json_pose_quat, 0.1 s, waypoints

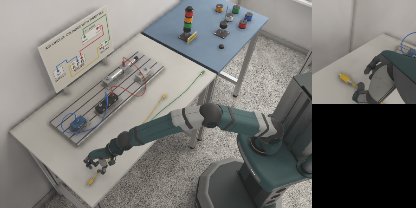R 839 -104 878, 31 35 -88, 74 -67 0, 15, tips 18 26 106, 17 68 108, 6 43 74. Base. Camera 748 518 2095, -18 -59 -79, -96 29 0
{"arm": {"position": [0.839, -0.104, 0.878], "rotation": [0.098, -0.886, -0.395, -0.221], "gripper": 0.015, "thumb": [0.018, 0.026, 0.106], "index": [0.017, 0.068, 0.108], "middle": [0.006, 0.043, 0.074]}, "base": [0.000, 0.000, 0.000]}

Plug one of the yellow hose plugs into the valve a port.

{"arm": {"position": [0.847, -0.094, 0.873], "index": [0.018, 0.068, 0.108], "middle": [0.007, 0.044, 0.074]}, "base": [0.000, 0.000, -0.001]}
